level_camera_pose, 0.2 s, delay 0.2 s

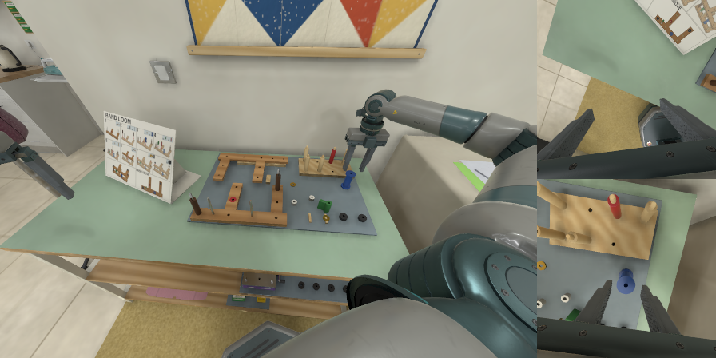R 349 471 565, 0 100 -1, 100 0 -7, 56. L -569 337 271, 0 100 0, 88 0 47, 128. Base. Head -28 43. Camera 589, 0 69 73, 100 0 0
R587618391500600499600500493056 L358584318500600500588500547128 B500500500 E500500

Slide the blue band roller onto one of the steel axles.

R587619391500600500600500493056
